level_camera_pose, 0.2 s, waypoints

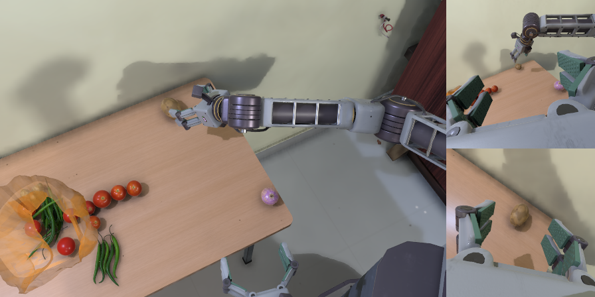R -83 1085 707, -59 65 49, 65 1 76, 88. L 65 984 280, -26 7 96, 97 3 26, 112. Camera 1206, 0 88 47, 100 0 0
R479771427441565549565501576088 L516746320474507596597503526112

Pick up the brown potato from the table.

R476775428445567549567500575088
